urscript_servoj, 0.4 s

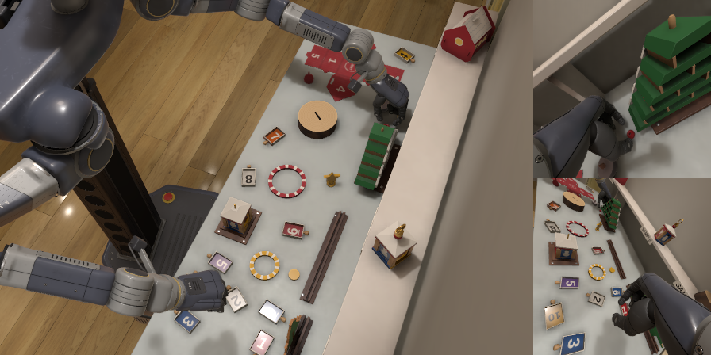R joints 107 100 -115 115 119 -33 -48, 330 -361 153, 0 0 -100, 83 55 0, 8, tips 15 30 124, 16 62 125, 6 44 74, -10 40 66, -21 39 60. L joints 41 60 -80 54 66 -41 -1, 659 254 37, 1 -11 -99, -98 20 -3, 15, tips 15 -26 124, 15 -68 125, 7 -44 75, -10 -41 66, -22 -39 60. Torso joints 595. Base. Camera 566 -665 1208, -14 49 -86, 98 21 -4
servoj([1.8634, 1.7470, -2.0124, 2.0118, 2.0809, -0.5694, -0.8442]) # right
rq_move(234) # right
set_thumb([0.015, 0.030, 0.124]) # right
set_index([0.016, 0.062, 0.125]) # right
set_middle([0.006, 0.044, 0.074]) # right
set_ring([-0.010, 0.040, 0.066]) # right
set_little([-0.021, 0.039, 0.060]) # right
servoj([0.7241, 1.0414, -1.3937, 0.9407, 1.1537, -0.7133, -0.0148]) # left
rq_move(214) # left
set_thumb([0.015, -0.026, 0.124]) # left
set_index([0.015, -0.068, 0.125]) # left
set_middle([0.007, -0.044, 0.075]) # left
set_ring([-0.010, -0.041, 0.066]) # left
set_little([-0.022, -0.039, 0.060]) # left
set_torso([0.595])
set_base([0.000, 0.000, 0.0000])

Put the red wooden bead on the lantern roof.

servoj([1.8622, 1.7475, -2.0138, 2.0134, 2.0793, -0.5673, -0.8422]) # right
rq_move(235) # right
set_index([0.016, 0.063, 0.125]) # right
set_middle([0.007, 0.044, 0.074]) # right
servoj([0.7201, 1.0339, -1.3919, 0.9297, 1.1549, -0.7058, -0.0243]) # left
set_thumb([0.015, -0.025, 0.124]) # left
set_base([0.000, 0.000, 0.0001])
